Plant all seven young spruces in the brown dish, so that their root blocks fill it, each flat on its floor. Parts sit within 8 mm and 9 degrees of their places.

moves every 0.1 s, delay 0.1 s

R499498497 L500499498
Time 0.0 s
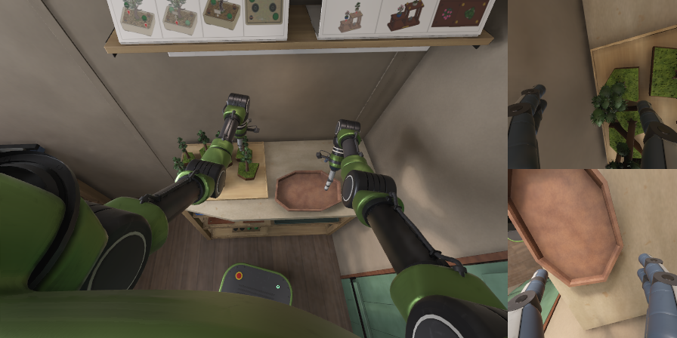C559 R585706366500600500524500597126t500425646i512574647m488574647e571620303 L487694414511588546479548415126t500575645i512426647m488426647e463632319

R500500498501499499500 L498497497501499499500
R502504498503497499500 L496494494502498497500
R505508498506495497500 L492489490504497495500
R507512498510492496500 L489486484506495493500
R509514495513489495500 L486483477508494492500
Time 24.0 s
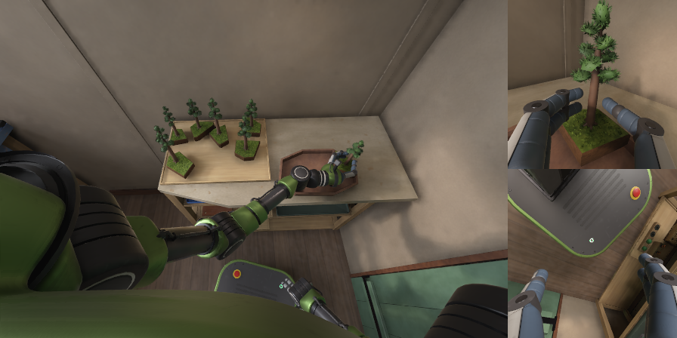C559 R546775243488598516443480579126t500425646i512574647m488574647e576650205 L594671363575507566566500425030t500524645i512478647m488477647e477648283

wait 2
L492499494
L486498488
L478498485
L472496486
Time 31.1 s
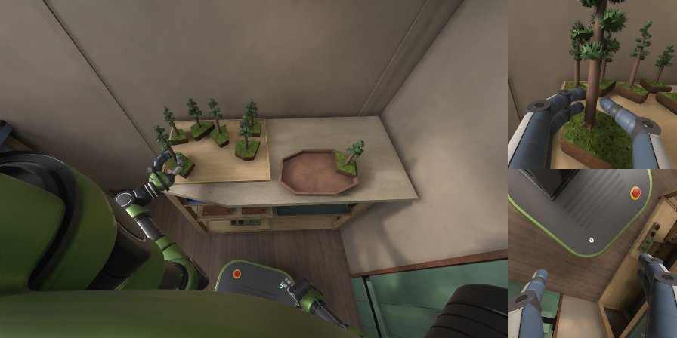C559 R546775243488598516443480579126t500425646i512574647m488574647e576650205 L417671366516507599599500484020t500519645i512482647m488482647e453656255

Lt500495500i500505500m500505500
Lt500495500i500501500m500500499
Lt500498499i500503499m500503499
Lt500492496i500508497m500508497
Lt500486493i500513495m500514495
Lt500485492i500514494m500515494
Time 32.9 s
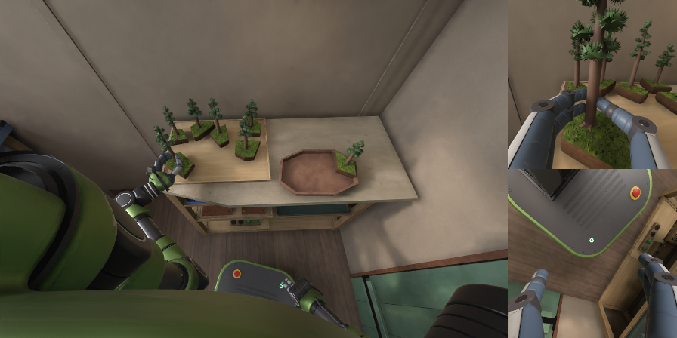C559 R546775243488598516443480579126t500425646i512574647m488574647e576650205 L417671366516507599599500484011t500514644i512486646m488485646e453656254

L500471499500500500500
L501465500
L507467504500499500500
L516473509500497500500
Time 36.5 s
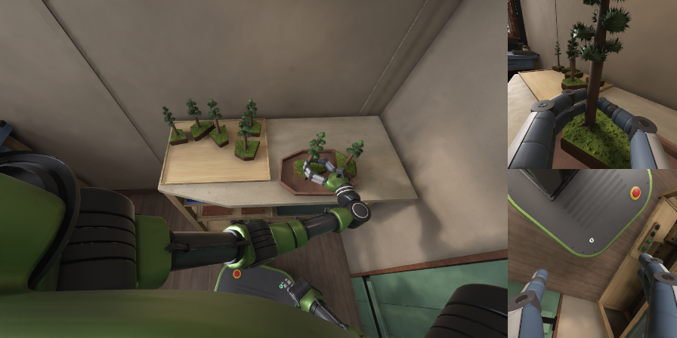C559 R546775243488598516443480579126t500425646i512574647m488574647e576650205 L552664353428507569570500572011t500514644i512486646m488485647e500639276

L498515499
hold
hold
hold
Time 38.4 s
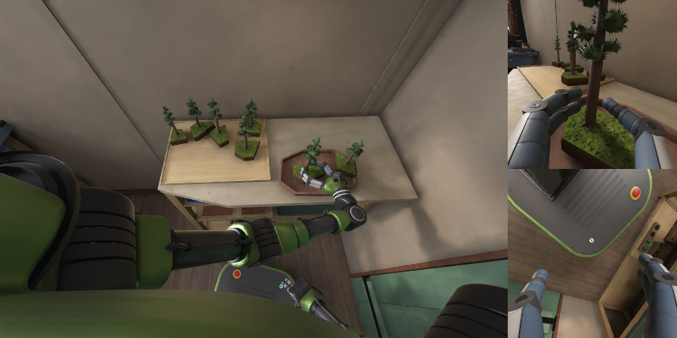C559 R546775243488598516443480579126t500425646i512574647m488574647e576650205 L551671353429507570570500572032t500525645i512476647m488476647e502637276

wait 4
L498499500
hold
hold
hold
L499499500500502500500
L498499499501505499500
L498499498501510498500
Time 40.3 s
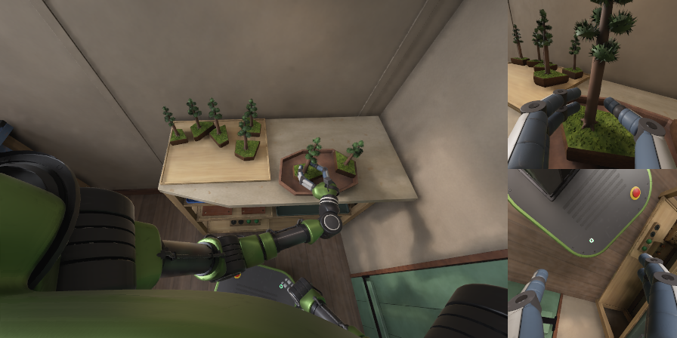C559 R546775243488598516443480579126t500425646i512574647m488574647e576650205 L551671353464508593593496537033t500525646i512475647m488476647e472653267

L495499498501526500500
L495499498501526500500
L495499498501526500500
L495499499501526500500
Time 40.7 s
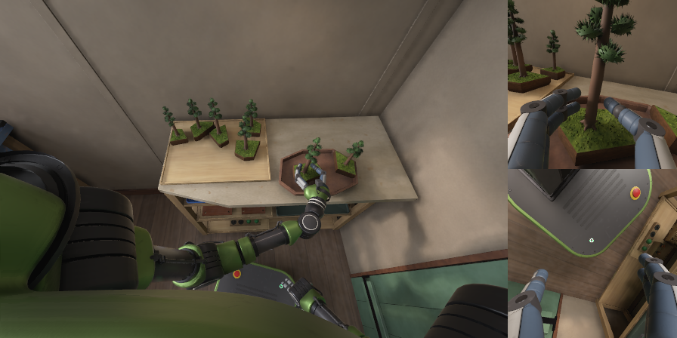C559 R546775243488598516443480579126t500425646i512574647m488574647e576650205 L551671353487508599599496514033t500525646i512475647m488476647e461655264

L495499499500525500500
L496499499500522500500
L496498499501519499500
L497496499502516498500
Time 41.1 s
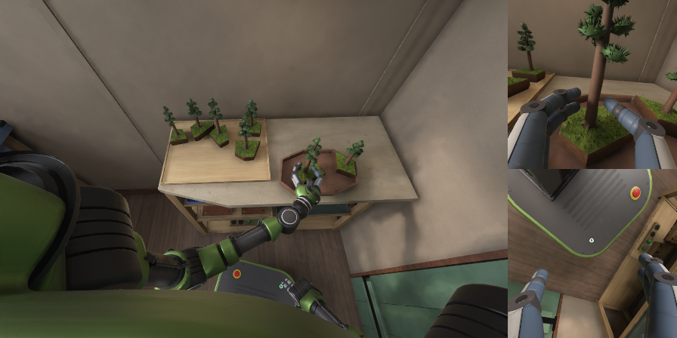C559 R546775243488598516443480579126t500425646i512574647m488574647e576650205 L550671353515508598599496485033t500525646i512475647m488476647e449656259

L497500500500516500500
L497501501499518501500
L496501501499521501500
L496500501500524501500
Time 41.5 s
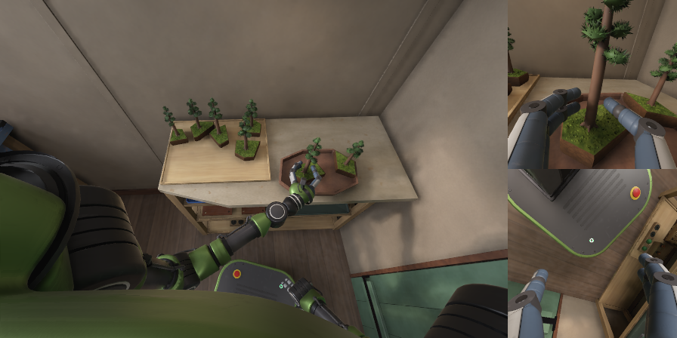C559 R546775243488598516443480579126t500425646i512574647m488574647e576650205 L550671353533507594594495467033t500525646i512475647m488476647e445656256

L496499501500525500500
L496498501501526499500
L496498501500526499500
L496499501500526499500
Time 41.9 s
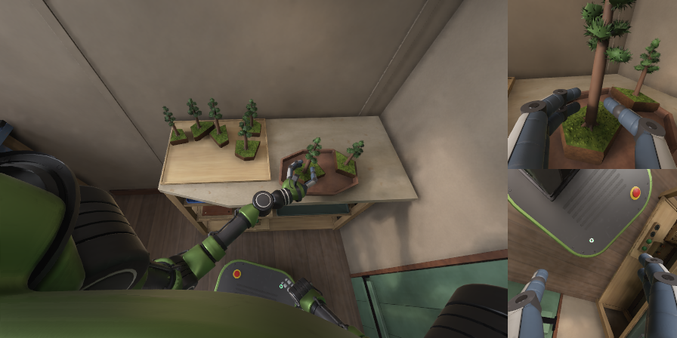C559 R546775243488598516443480579126t500425646i512574647m488574647e576650205 L550671353556507582583496444033t500525646i512475647m488476647e445656255

L496499501500526500500
L497499502500526500500
L497499502500526501500
L497499503500525501500
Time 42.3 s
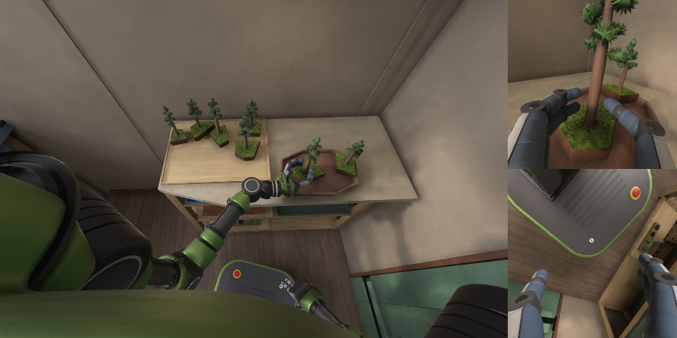C559 R546775243488598516443480579126t500425646i512574647m488574647e576650205 L549670353576507564564496424033t500525646i512475647m488476647e449656260

L497499503501524502500
L497499502502522502500
L498499502503519501500
L498499501503515501500
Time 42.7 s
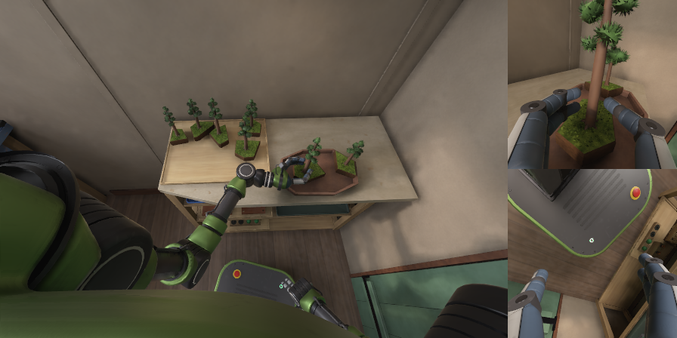C559 R546775243488598516443480579126t500425646i512574647m488574647e576650205 L549670354590508543544497410033t500525646i512475647m488476647e454656270

L499499501502511500500
L499499500
L499500499501503500500
hold
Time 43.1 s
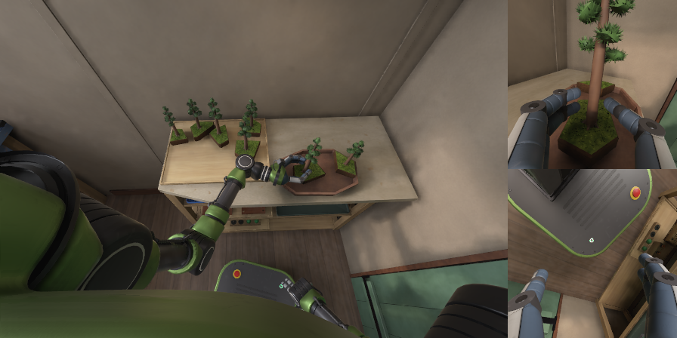C559 R546775243488598516443480579126t500425646i512574647m488574647e576650205 L549670354594507533533499406033t500525646i512475647m488476647e455655274

hold
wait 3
L500499499t500494500i500505500m500506500
L501499499
Lt500494500i500505500m500506500
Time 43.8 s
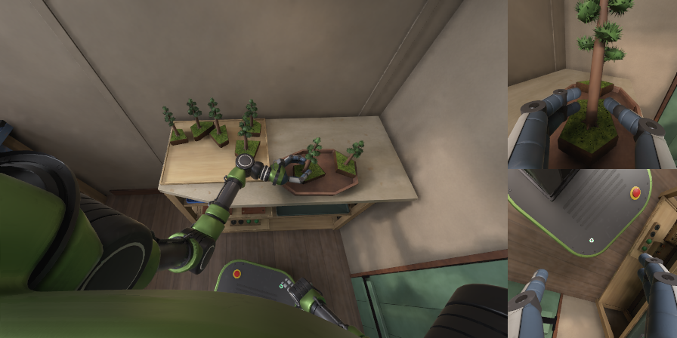C559 R546775243488598516443480579126t500425646i512574647m488574647e576650205 L549671354594507532532500405028t500522646i512477647m488478647e455655274

Lt500494500i500505500m500506500
Lt500494500i500505500m500506500
Lt500494500i500505500m500506500
Lt500499500i500505500m500506500
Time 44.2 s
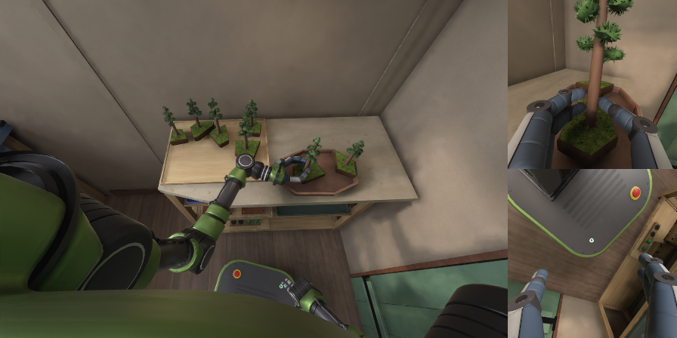C559 R546775243488598516443480579126t500425646i512574647m488574647e576650205 L549670354594507532532500405016t500516646i512483647m488484647e455655274

Lt500500499i500505500m500501499
L500499499t500496499i500501500m500503499
Lt500489496i500504498m500507497
Lt500483493i500509496m500512495
Lt500480491i500513494m500516494
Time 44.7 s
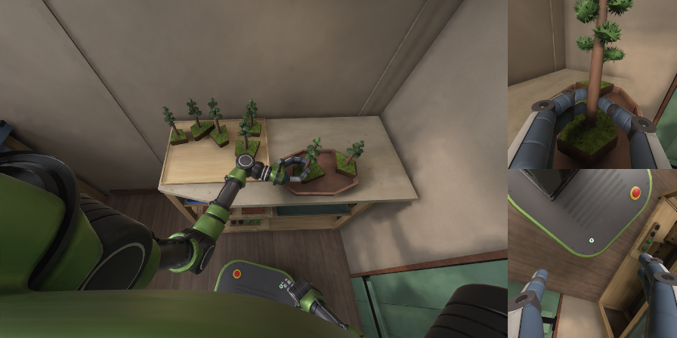C559 R546775243488598516443480579126t500425646i512574647m488574647e576650205 L549670354594507532532500405013t500515646i512486647m488485647e455655274

hold
Lt500482492m500516494
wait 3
L499491499
L499482499
L499471499
L500465500
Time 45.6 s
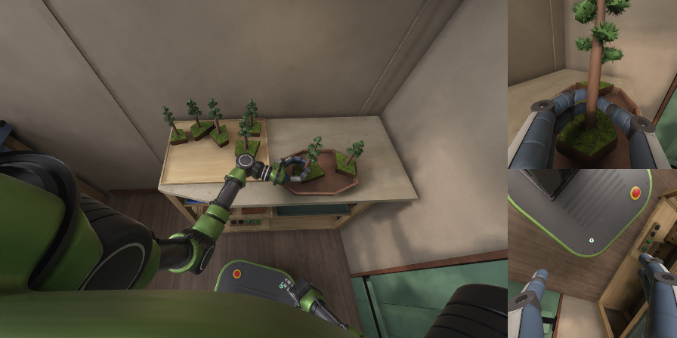C559 R546775243488598516443480579126t500425646i512574647m488574647e576650205 L549669354594507532533500405011t500514645i512486646m488486647e455655274

L503467503500498500500
L507473507500494500500
L513482513500489499500
L518489519500485499500
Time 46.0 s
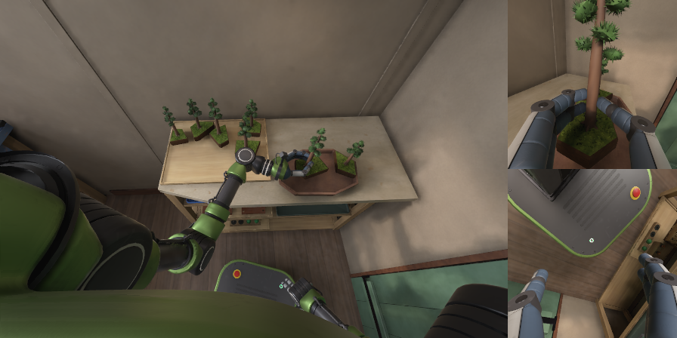C559 R546775243488598516443480579126t500425646i512574647m488574647e576650205 L550659355593508535535500406011t500514645i512486646m488486647e455655274

L522494525500481499500
L525497529501478500500
L526499532501476500500
L526501533501475500500
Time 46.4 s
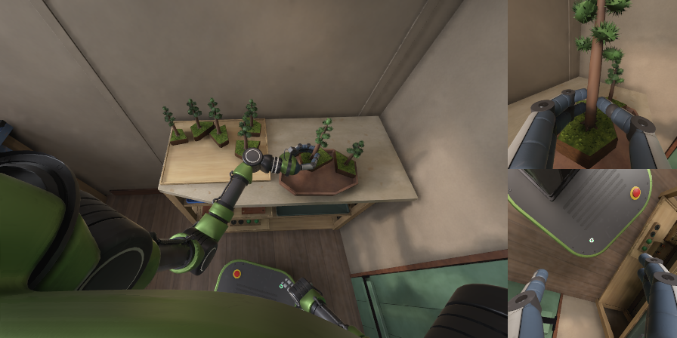C559 R546775243488598516443480579126t500425646i512574647m488574647e576650205 L557657363585508553553500415011t500514645i512486646m488486647e458655274

L526502534500474499500
L526502535501474499500
L525501535501474498500
L524502534501475498500
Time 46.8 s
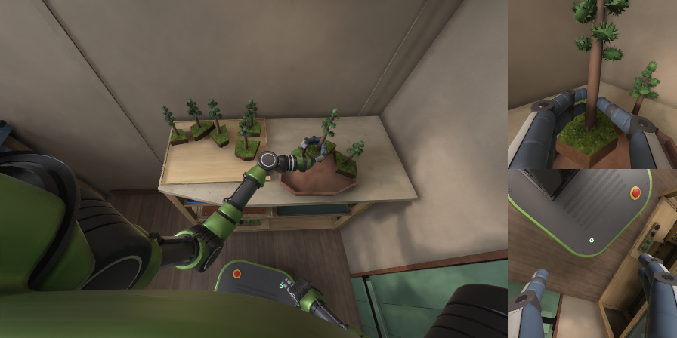C559 R546775243488598516443480579126t500425646i512574647m488574647e576650205 L565658375568507573573500432011t500514645i512486646m488486647e463653277

L522502531501475498500
L520502527502475498500
L515501517502475498500
L508501506502476497500
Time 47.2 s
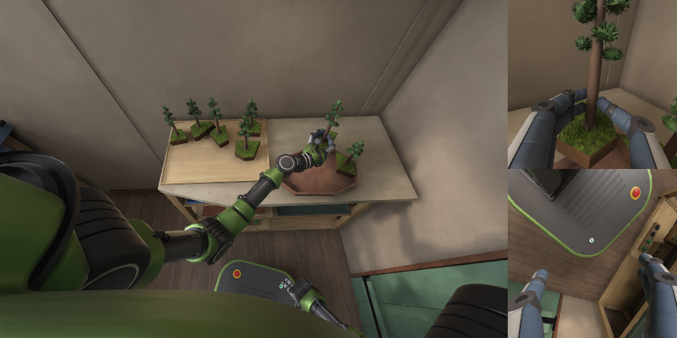C559 R546775243488598516443480579126t500425646i512574647m488574647e576650205 L571659384550505587587499450011t500514645i512486646m488486647e469651281

L499500491502478497500
L493499479502481497500
L492498474502485499500i500514494
L494498474500490500500
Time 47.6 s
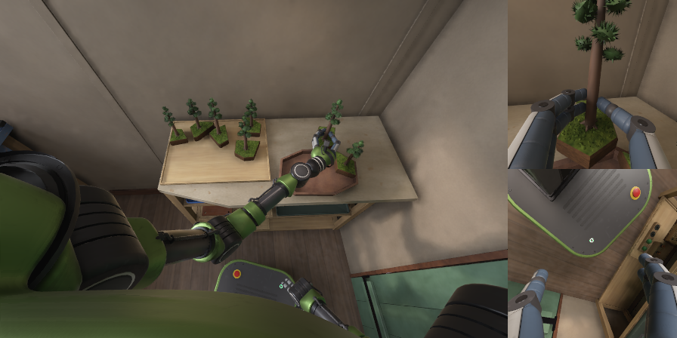C559 R546775243488598516443480579126t500425646i512574647m488574647e576650205 L571659383526502597597496475011t500514645i512486646m488486647e473651278

Re500500500 L498499477499494501500e497503488
L499499479498496501500
L501500479499497501500
L502498477499497502500
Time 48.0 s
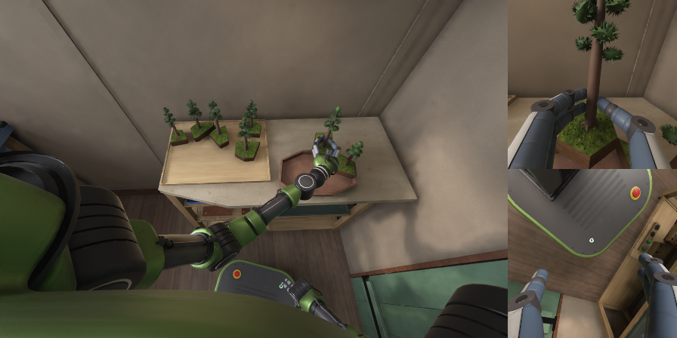C559 R546776243488598516443480579126t500425646i512574647m488574647e575650206 L571660378519502598598497481011t500514645i512486646m488486647e473651276

L506498470498497502500
L508498465498498503500
L510498466497499502500
L509499473498500502500
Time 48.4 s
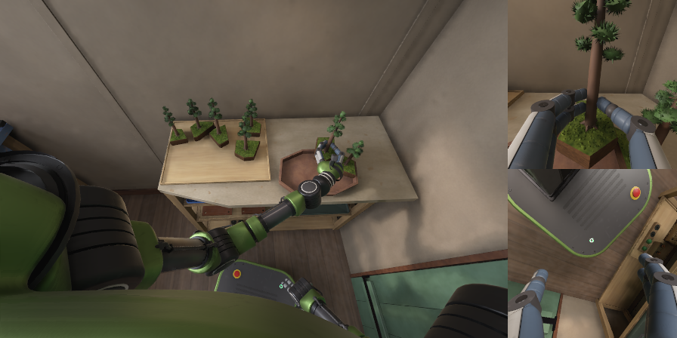C559 R546775243488598516443480579126t500425646i512574647m488574647e576650205 L572660370516505599599498485011t500514645i512486646m488486647e472652273

L506499483
L502499491
hold
hold
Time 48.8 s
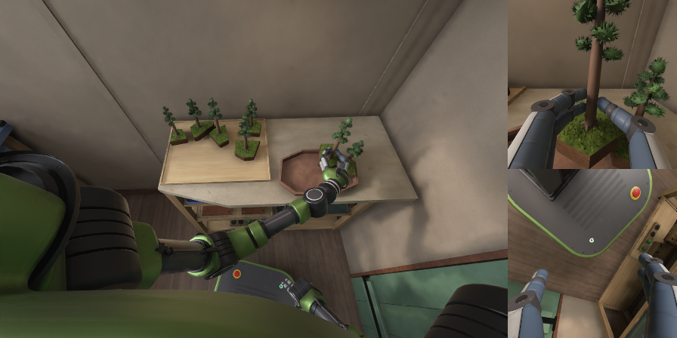C559 R546775243488598516443480579126t500425646i512574647m488574647e576650205 L575660363515507599599500485011t500514645i512486646m488486647e472652271

Lt500483493
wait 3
L499499500501499500500
L498499500502498500500
L498500499
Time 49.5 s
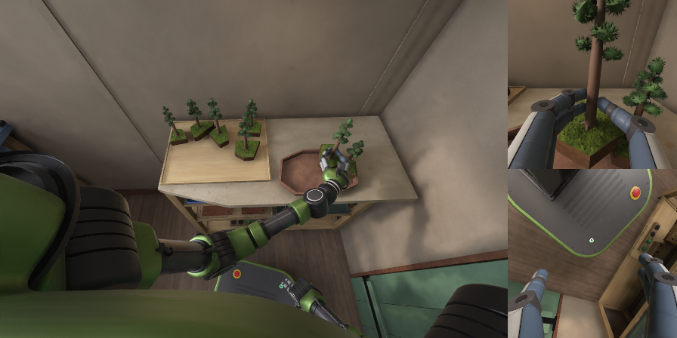C559 R546775243488598516443480579126t500425646i512574647m488574647e576650205 L575660363515507599599500485011t500514645i512486646m488486647e472652271

L498503499
L499507499
L499511499
L499514499
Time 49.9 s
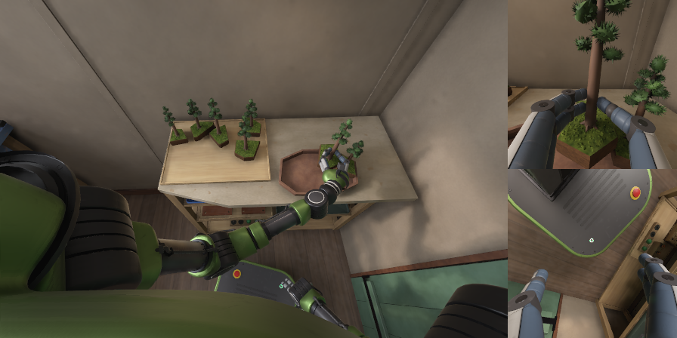C559 R546775243488598516443480579126t500425646i512574647m488574647e576650205 L575661363514506599599500486011t500514645i512486646m488486647e472652271

L499516499
L499517499
L499517499
L499514499
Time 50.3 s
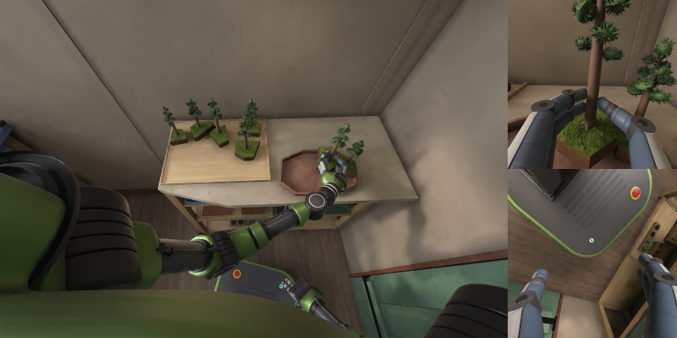C559 R546775243488598516443480579126t500425646i512574647m488574647e576650205 L575667363514506599599500486011t500514645i512486646m488486647e473652271

L499511499
L499506499
hold
hold
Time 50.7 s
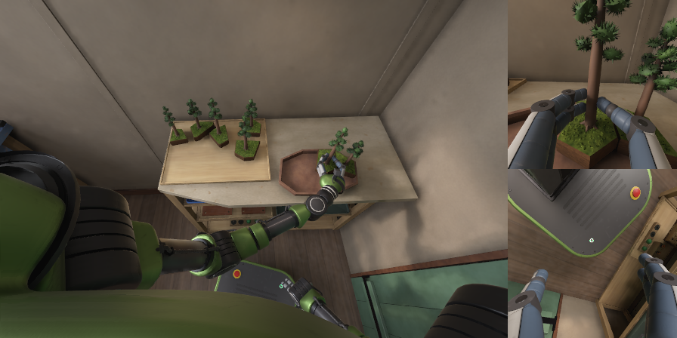C559 R546775243488598516443480579126t500425646i512574647m488574647e576650205 L575670363514506599599500486011t500514645i512486646m488486647e474652271

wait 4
Lt500492497i500507497m500508497
Lt500499500i500501500m500501500
Lt500501500i500498500m500499500
Lt500502500i500497500m500497500
Lt500503500i500496500m500496500
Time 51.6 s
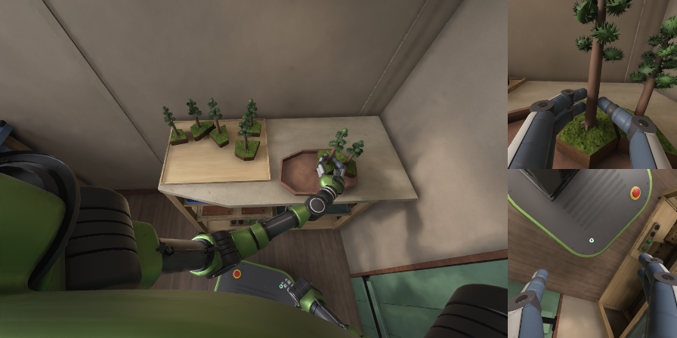C559 R546775243488598516443480579126t500425646i512574647m488574647e576650205 L575670363514506599599500486015t500516646i512484647m488484647e474652272

Lt500508500i500493500m500492500
Lt500509500i500493500
hold
Li500497500m500498499
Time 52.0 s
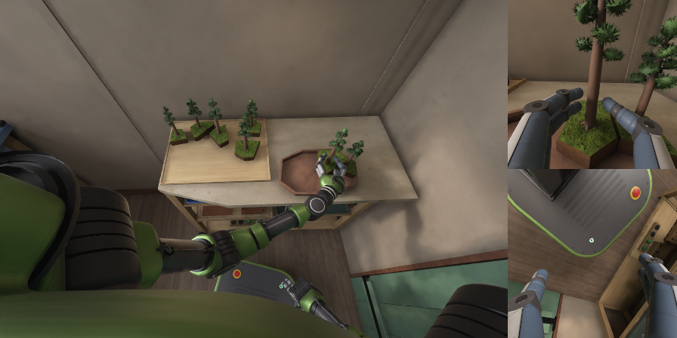C559 R546775243488598516443480579126t500425646i512574647m488574647e576650205 L575670363514505599599500486030t500524646i512478647m488477647e474652272

hold
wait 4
L497499491
L496499482
L492499476
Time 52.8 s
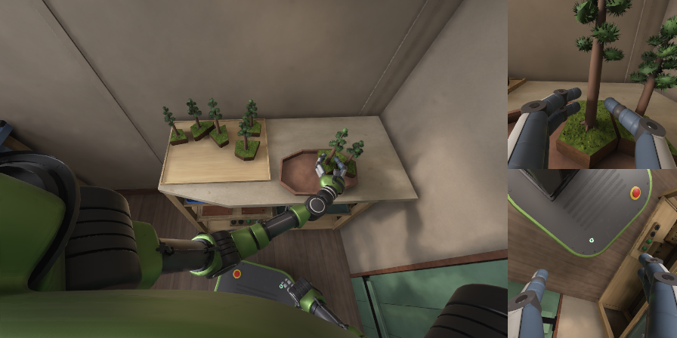C559 R546775243488598516443480579126t500425646i512574647m488574647e576650205 L575670362514506599599500486033t500526646i512476647m488476646e473652271

L487499477
L474501483
L461502490500501500500
L445503496500502499500
